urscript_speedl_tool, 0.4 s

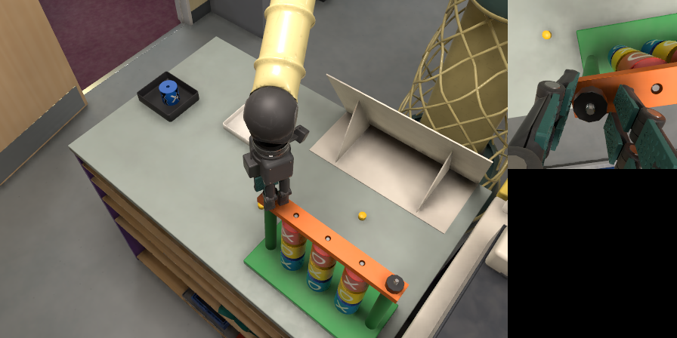R 9 773 488, 0 100 0, 38 0 -92, 38. Camera 1045, -3 82 57, 100 3 0

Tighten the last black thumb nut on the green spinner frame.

speedl(in_tool([0.000, -0.002, -0.001, 0.00, 0.00, -0.35]), a=5)
rq_move(169)
